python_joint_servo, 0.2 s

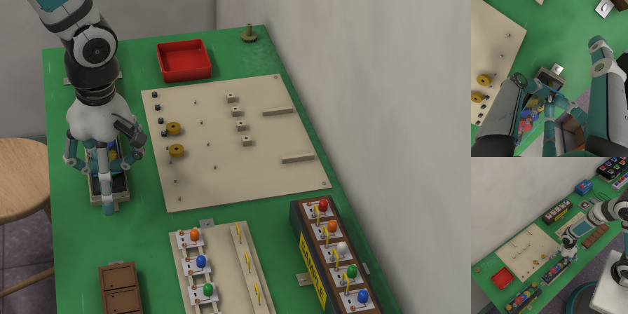R joints 6 13 142 0 25 -144, 384 -32 64, 0 0 -100, -75 66 0, 14, tips 0 -14 133, 94 -31 143, 9 13 133, -9 12 133, -94 -31 143. Torso joints 668. Base. Camera 64 -922 904, 41 63 -66, 85 -53 1
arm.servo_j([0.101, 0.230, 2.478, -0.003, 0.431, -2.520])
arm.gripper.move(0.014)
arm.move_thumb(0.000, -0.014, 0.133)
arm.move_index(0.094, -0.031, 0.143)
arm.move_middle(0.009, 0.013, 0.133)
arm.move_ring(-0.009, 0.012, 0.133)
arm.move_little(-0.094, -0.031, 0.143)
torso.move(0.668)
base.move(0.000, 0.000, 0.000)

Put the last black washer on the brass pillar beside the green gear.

arm.servo_j([0.101, 0.232, 2.477, -0.005, 0.430, -2.510])
arm.gripper.move(0.000)
arm.move_thumb(0.000, -0.012, 0.131)
arm.move_index(0.094, -0.030, 0.143)
arm.move_middle(0.008, 0.011, 0.131)
arm.move_ring(-0.008, 0.011, 0.131)
arm.move_little(-0.093, -0.031, 0.143)
